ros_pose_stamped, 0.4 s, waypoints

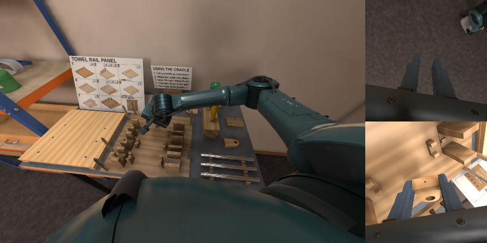R 513 -26 90, 48 23 -84, 46 75 47, 38. L 288 418 167, -1 0 -100, -71 -70 0, 20. Base. Head -20 48. Camera 103 -27 527, 63 -23 -74, -34 -94 0
right_pose: {position: {x: 0.5133, y: -0.0256, z: 0.0905}, orientation: {x: 0.294, y: 0.914, z: 0.192, w: 0.203}}
right_gripper: {position: 0.0378}
left_pose: {position: {x: 0.2879, y: 0.4182, z: 0.1665}, orientation: {x: 0.923, y: -0.385, z: -0.006, w: 0.000}}
left_gripper: {position: 0.0196}
base: {forward: 0.0000, left: 0.0000, turn_left: 0.000}
head: {pan: -0.348, tilt: 0.836}

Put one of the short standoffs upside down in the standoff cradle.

right_pose: {position: {x: 0.4751, y: 0.0046, z: 0.1126}, orientation: {x: 0.493, y: 0.789, z: 0.359, w: 0.079}}
right_gripper: {position: 0.0000}
left_pose: {position: {x: 0.2878, y: 0.4182, z: 0.1665}, orientation: {x: 0.923, y: -0.385, z: -0.006, w: 0.000}}
base: {forward: -0.0002, left: 0.0002, turn_left: 0.000}
